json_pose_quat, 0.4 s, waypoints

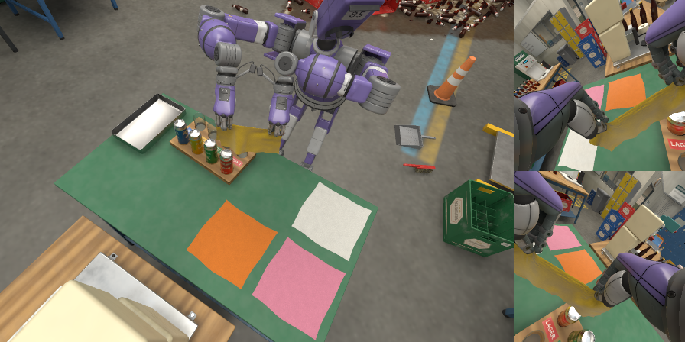R 560 -139 318, 1 0 -100, 91 42 1, 0, tips 13 44 122, 20 54 126, 4 56 124, -13 50 122. L 505 4 317, 1 0 -100, -91 -42 -1, 0, tips 15 -38 124, 24 -48 125, 3 -46 125, -12 -47 122. Base. Camera 1082 222 1035, -48 -22 -85, -50 86 6
{"right": {"position": [0.560, -0.139, 0.318], "rotation": [0.003, 0.538, 0.843, 0.004], "gripper": 0.000, "thumb": [0.013, 0.044, 0.122], "index": [0.020, 0.054, 0.126], "middle": [0.004, 0.056, 0.124], "ring": [-0.013, 0.050, 0.122]}, "left": {"position": [0.505, 0.004, 0.317], "rotation": [0.002, -0.843, 0.538, -0.005], "gripper": 0.000, "thumb": [0.015, -0.038, 0.124], "index": [0.024, -0.048, 0.125], "middle": [0.003, -0.046, 0.125], "ring": [-0.012, -0.047, 0.122]}, "base": [0.000, 0.000, 0.000]}

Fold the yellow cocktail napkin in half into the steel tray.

{"right": {"thumb": [0.017, 0.059, 0.116], "index": [0.019, 0.040, 0.120], "middle": [0.005, 0.052, 0.122]}, "left": {"position": [0.504, 0.004, 0.318], "thumb": [0.017, -0.057, 0.116], "index": [0.019, -0.036, 0.119], "middle": [0.005, -0.041, 0.122]}, "base": [-0.014, -0.047, 0.033]}
